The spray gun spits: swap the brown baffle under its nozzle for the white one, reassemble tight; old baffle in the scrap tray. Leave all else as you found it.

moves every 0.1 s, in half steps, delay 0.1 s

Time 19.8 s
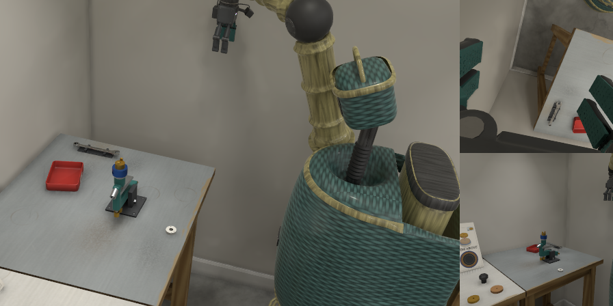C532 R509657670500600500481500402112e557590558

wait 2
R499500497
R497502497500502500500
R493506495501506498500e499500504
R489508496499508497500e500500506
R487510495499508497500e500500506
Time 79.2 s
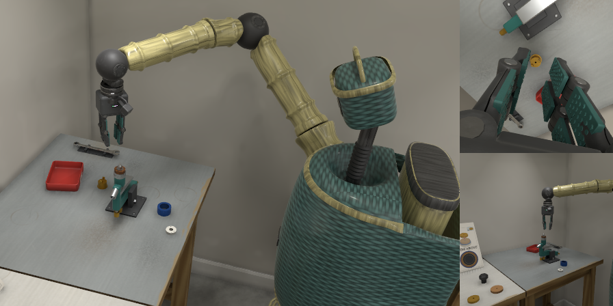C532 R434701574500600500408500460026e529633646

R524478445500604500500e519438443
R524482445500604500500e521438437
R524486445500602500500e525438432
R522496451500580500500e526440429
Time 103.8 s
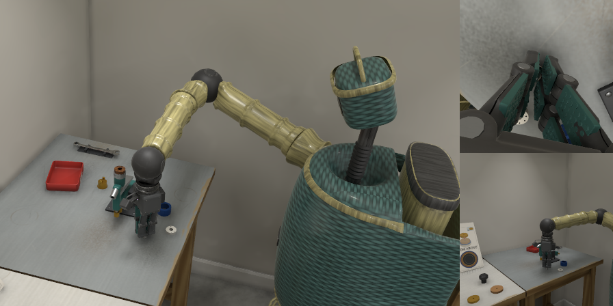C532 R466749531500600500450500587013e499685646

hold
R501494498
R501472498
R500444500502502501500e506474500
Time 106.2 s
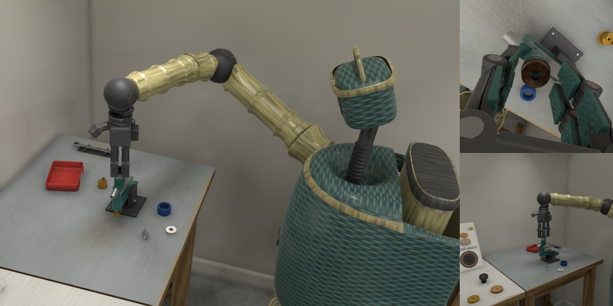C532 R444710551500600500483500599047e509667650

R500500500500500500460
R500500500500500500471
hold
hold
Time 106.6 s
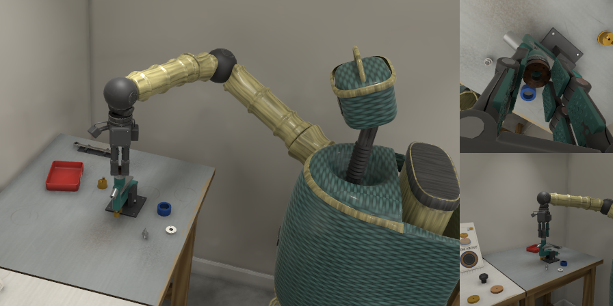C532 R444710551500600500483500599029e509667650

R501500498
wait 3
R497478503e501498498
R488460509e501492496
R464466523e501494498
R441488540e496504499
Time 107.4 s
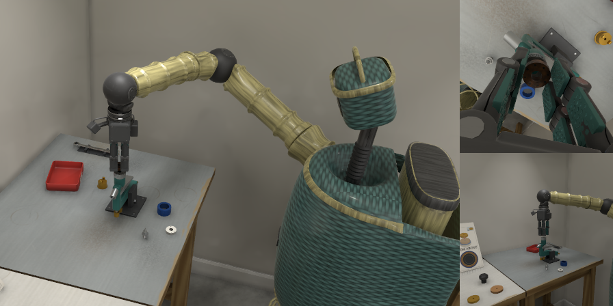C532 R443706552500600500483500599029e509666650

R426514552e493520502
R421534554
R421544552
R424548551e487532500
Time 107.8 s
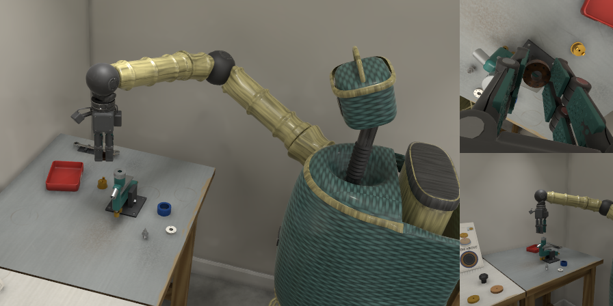C532 R428707563501600500483500599029e507670650

R426552552499500502500e485536499
R426554552e485532495
R425552549e483530489
R425552547e481530487
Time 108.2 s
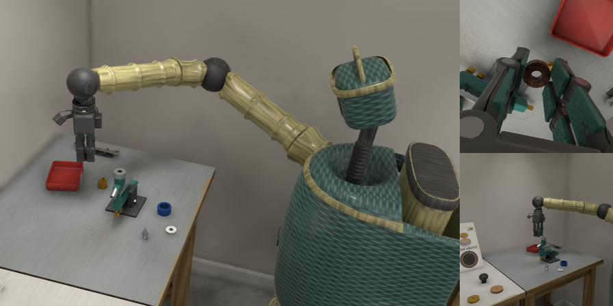C532 R413718574501600499483501599029e504676649

R427558548e480530484
R432560548e480534484
R447556536e485532488
R464548523e488526491
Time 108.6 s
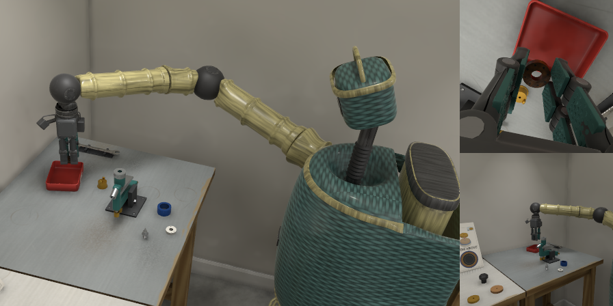C532 R397730585501600499483501599029e500683646

R483534511
R495522502
R500512500
R501508498
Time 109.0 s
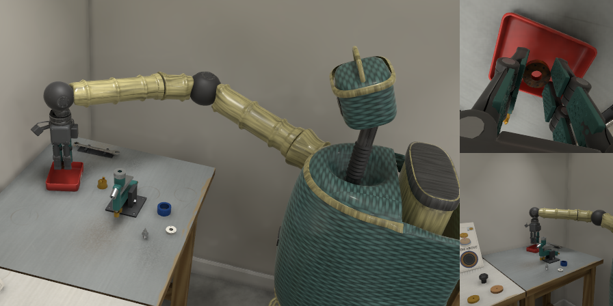C532 R392738589500600500483500599029e498687645

hold
hold
hold
R499520502
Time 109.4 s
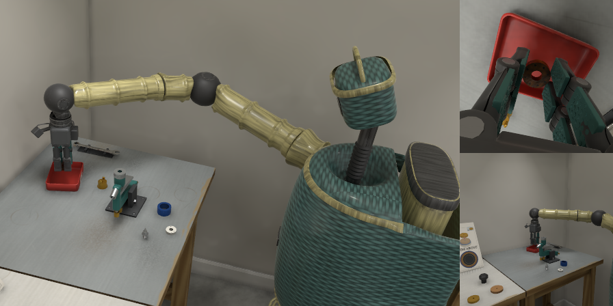C532 R392739589500600500483500599029e498688645

R499542504
R498550506e498528506
R500540506e498526506
R501526504
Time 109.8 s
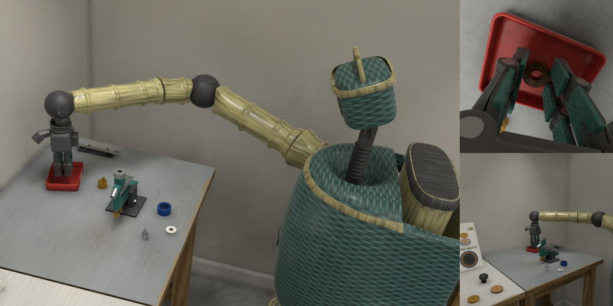C532 R392746589500600500483500599029e498691645

R499516502
R500510500
R500506500
R500502500
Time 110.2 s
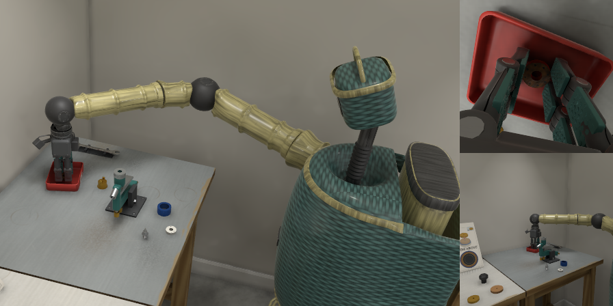C532 R392751590500600500483500599029e498693646

hold
hold
R501498498500500500511
hold
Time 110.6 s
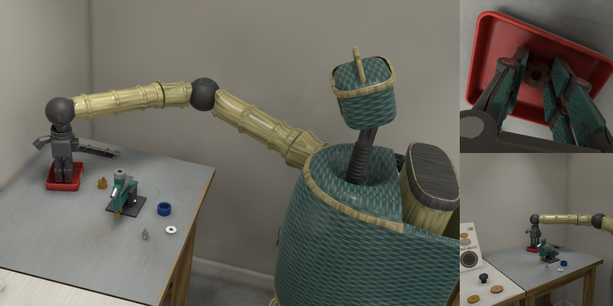C532 R392751590500600500483500599029e498693646

hold
hold
R500484500
R500458500
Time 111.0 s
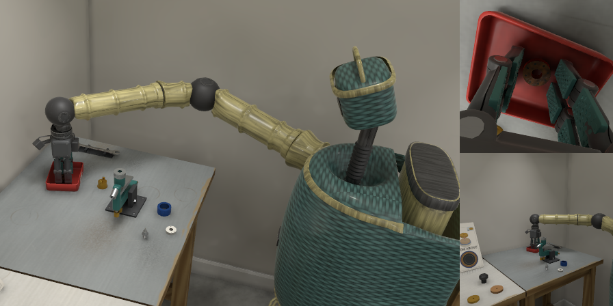C532 R392751590500600500483500599040e498693646

R508430496e504470499
R519414490e509466503
R531408484e514456507
R543406475e518452509
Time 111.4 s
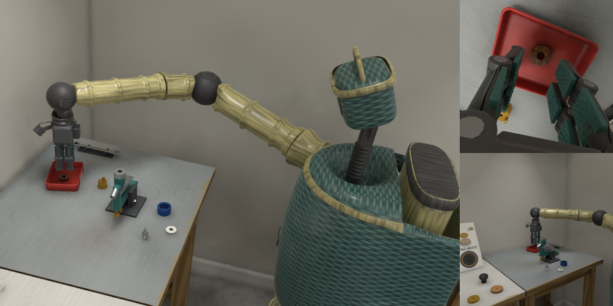C532 R395736589500600500483500599040e499687646

R551404470500500500506e518452509
R556406469e520454509
R558408470e519452507
R562410469501500498500e521454508
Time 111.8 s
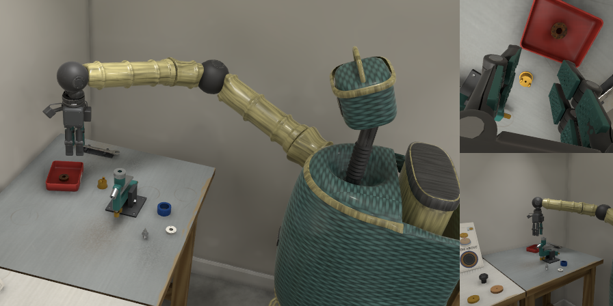C532 R405716583499600500483500599046e503677648

R566416464e519458505
R574426459e521462508
R582440455e531448509
R590452452e537438509
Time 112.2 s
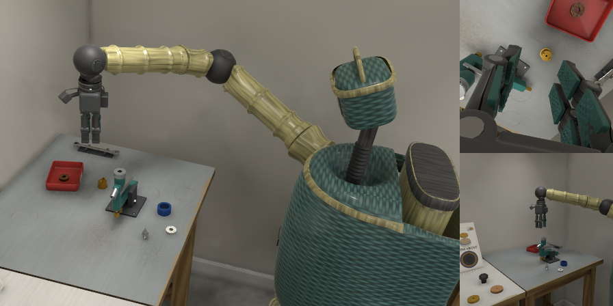C532 R420699574499600500483500599046e508668650

R595468449e533452510
R598486446e527472514
R598504448e521486514
R598518448e516494514
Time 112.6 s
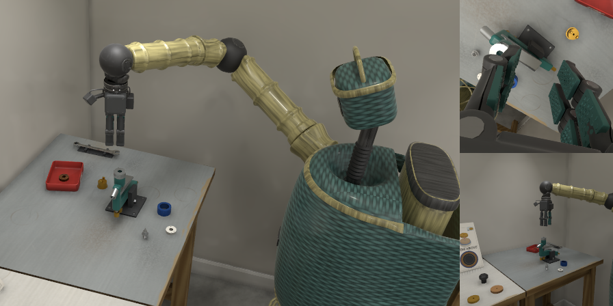C532 R440693563499600500483499599046e515658653

R595534449e510500512
R588550451e505506510
R580566455e499514508
R574578461e495520507
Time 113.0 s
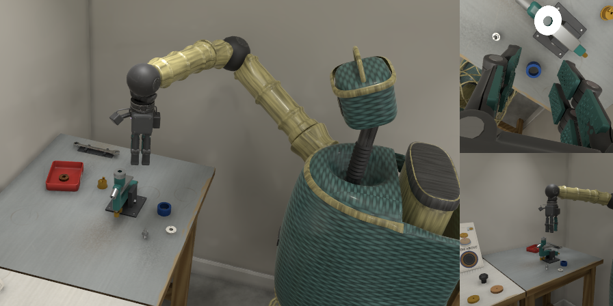C532 R459701553499600500483499599046e518657655

R568586465e492524505
R564590466e487528502
R558592468e482530498
R556594469e481530495
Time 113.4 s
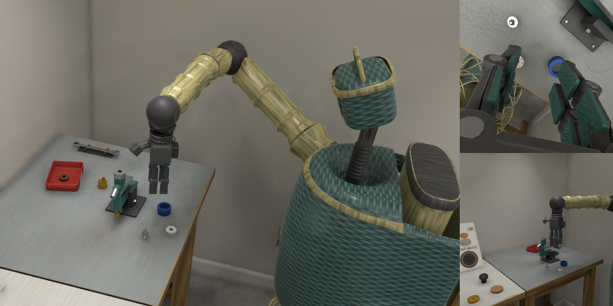C532 R474719545499600500483500599046e517661656

R550590473e479530492
R540580478e479530492
R526562486e483526494
R511540493e490520498
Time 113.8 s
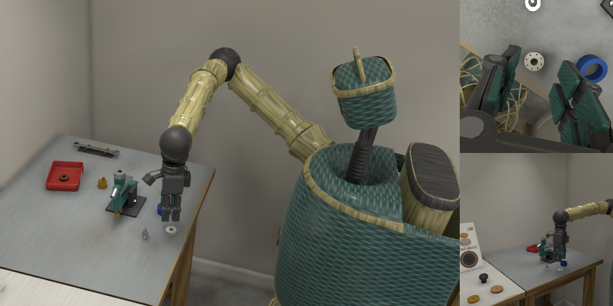C532 R483738539500600500483500599046e512668655

R503522497
R500510500
R500504500
R500502500
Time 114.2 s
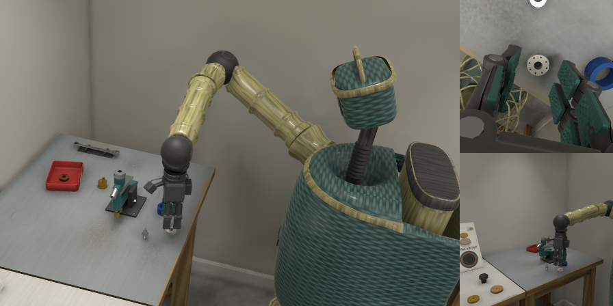C532 R484742539500600500483500599046e511670655

hold
hold
hold
R503516503
R504534506
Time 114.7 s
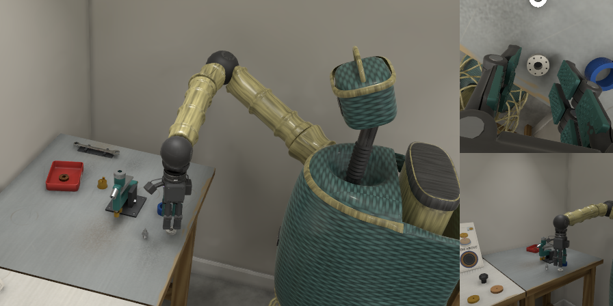C532 R484743539500600500483500599046e511671655

R502538505
R502532501e493522502
R501524498
R500516500
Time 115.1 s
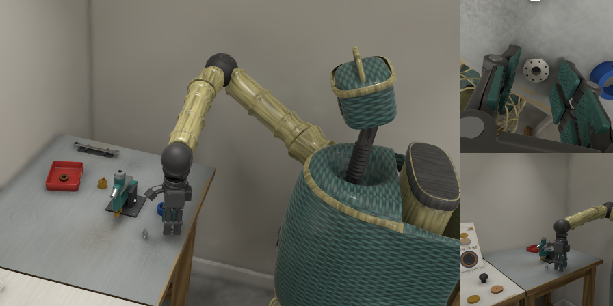C532 R484750540500600500483500599046e510674655

R500508500
R501504498
R501504498
R500502500
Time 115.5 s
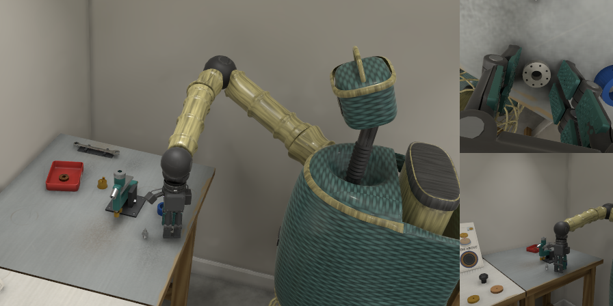C532 R484752540500600500483500599046e509675655

hold
R500498500500500500460
R500500500500500500460
R500500500500500500460
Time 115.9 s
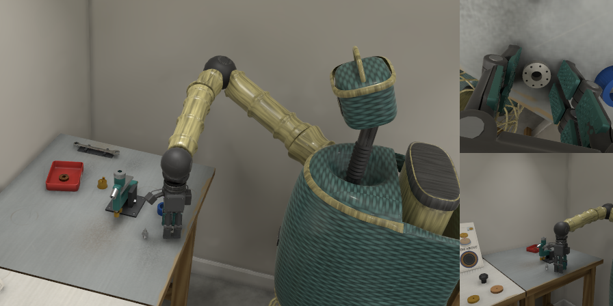C532 R484752540500600500483500599045e509675655

R501500498500500500470
R501500498
hold
hold
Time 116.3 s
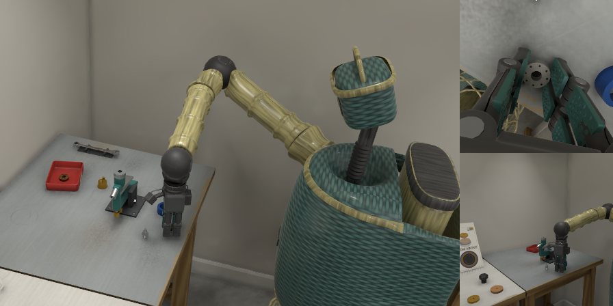C532 R484752540500600500483500599027e509675655

hold
hold
R500472500
R498444499e512474502
R493424502e516468504
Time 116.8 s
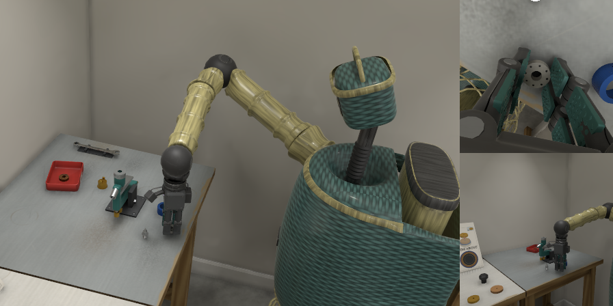C532 R484749540500600500483500599027e510674655

R483418505e516464502
R465412509e516462497
R452410510e512468496
R444410514e510472495
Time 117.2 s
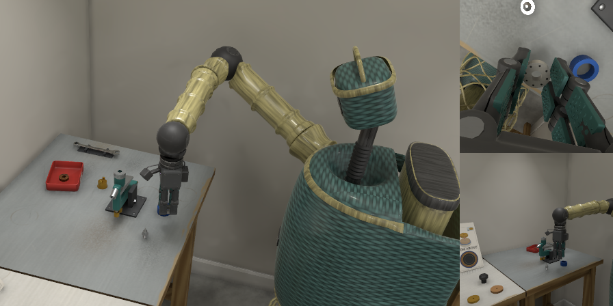C532 R479731541500600500483500599027e513667656

R440414514e507470492
R437416515e505472487
R433418516e502474484
R427426518e496478482
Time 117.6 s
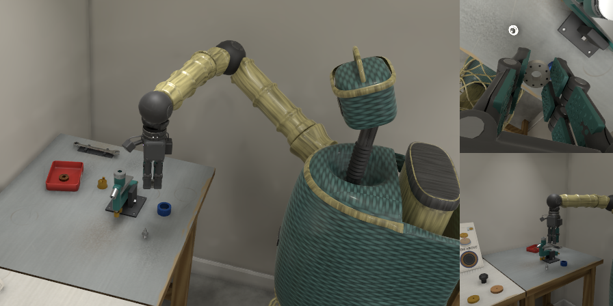C532 R466712545501600499483501599026e515661654

R423436519e492482480
R419466519e486496480
R420498520e481510482
R444528514e484520492
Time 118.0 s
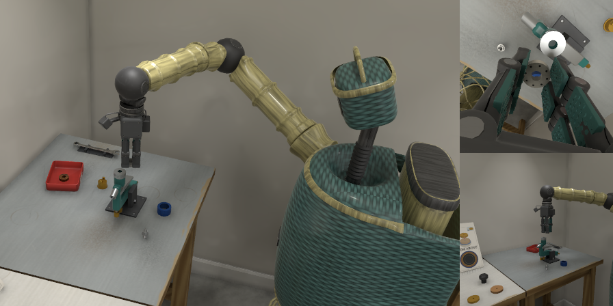C532 R449701550501600499483501599026e514658650

R475544506e489522500
R493540502e494518504
R498526499
R500514500
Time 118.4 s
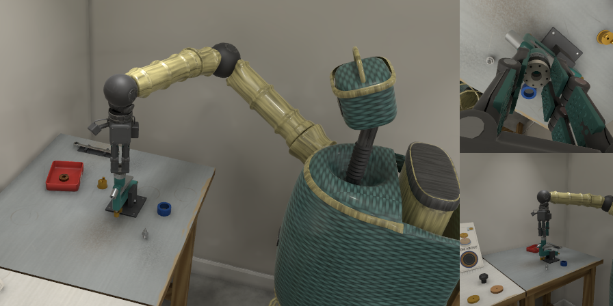C532 R444708551500600500483500599026e511662650

R501508498
hold
R500502500
hold
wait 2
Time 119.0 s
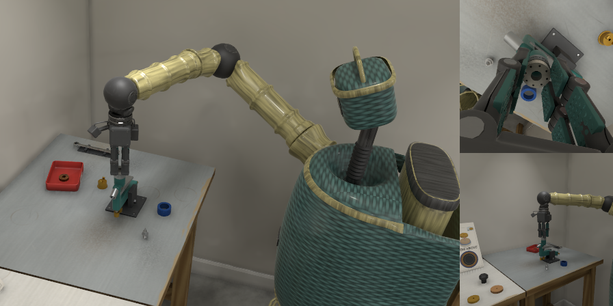C532 R444710551500600500483500599026e511662650

R500500500500500500514
hold
hold
hold
hold
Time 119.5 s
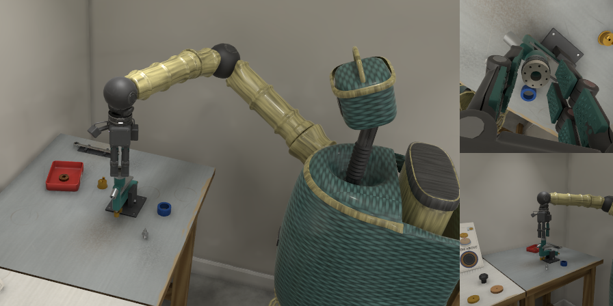C532 R444710551500600500483500599041e511662650

hold
R506478496
R513458488500498500490
R538460467500492500500e500480487
R560482445500484500500e493488483
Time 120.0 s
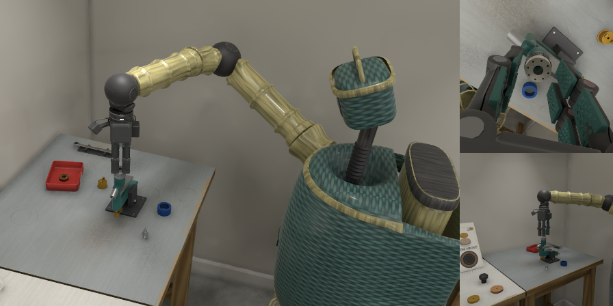C532 R445705550500600500483500598039e511660649

R567518439502480501500e489498483
R564548442500478500500e484510486
R551576455501478498500e479528492
R537592469499478497500e476540496
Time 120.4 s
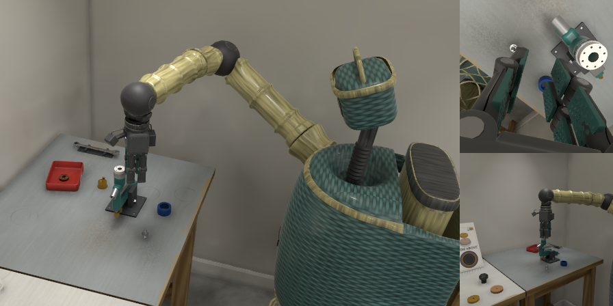C532 R458708538499600500469500595031e509659646

R529602474499480497500e475548497
R525600477498480499500e477550498
R519588483500484500500e481544500
R512570490500490500500e485534499
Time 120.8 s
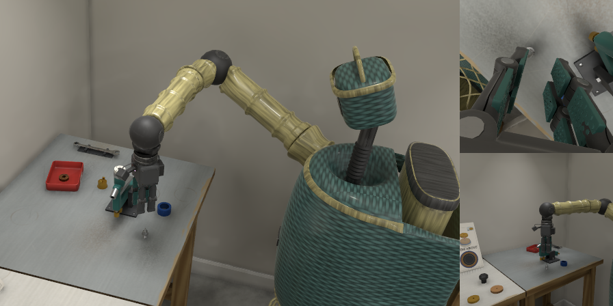C532 R465729532500600500455500589031e504668645

R506546496500494500500e491524501
R503528499
R500514500
R500508500
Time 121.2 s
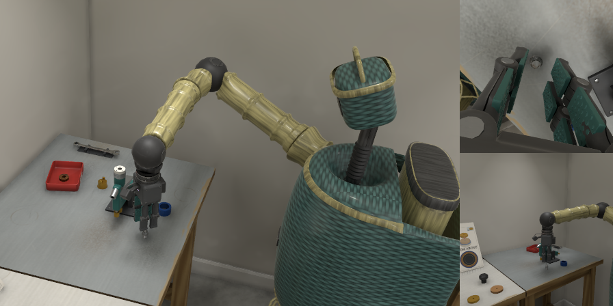C532 R466740531500600500450500587031e502674644

hold
hold
hold
R501516498
